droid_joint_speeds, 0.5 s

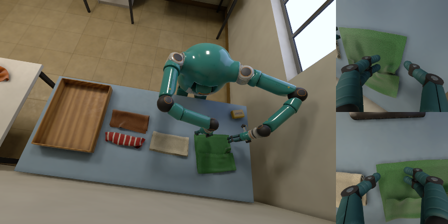R joints 118 35 -89 96 99 -73 -13, 448 45 65, -1 6 -100, -14 99 6, 51, tips 0 -35 146, 12 34 147, -12 33 147. L joints 101 95 -89 116 -72 53 138, 462 269 68, 11 -35 -93, -17 91 -37, 51, tips 0 35 146, 12 -34 147, -12 -33 147. Torso joints 412. Base. Camera 757 -272 1117, -38 4 -92, -13 99 10

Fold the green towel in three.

[-0.01, -0.04, -0.04, -0.01, -0.03, -0.02, 0.02, 0.59, 0.000, 0.000, 0.000, 0.000, 0.000, 0.000, 0.000, 0.000, 0.000, 0.19, -0.38, -0.05, 0.22, -0.46, 0.54, 0.63, 0.59, 0.000, 0.000, 0.000, 0.000, 0.000, 0.000, 0.000, 0.000, 0.000, 0.000, 0.000, 0.000, 0.000]
